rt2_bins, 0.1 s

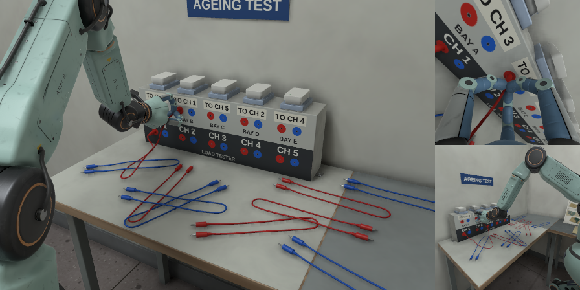R 610 308 151, 95 13 -30, 27 -84 47, 1, tips 0 -9 133, 4 3 130, -9 6 133. Base. Camera -154 -468 546, 71 56 -43, 61 -79 -3

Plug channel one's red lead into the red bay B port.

0 128 128 128 128 128 128 242 128 128 128 128 128 128 128 128 128 128 128 128
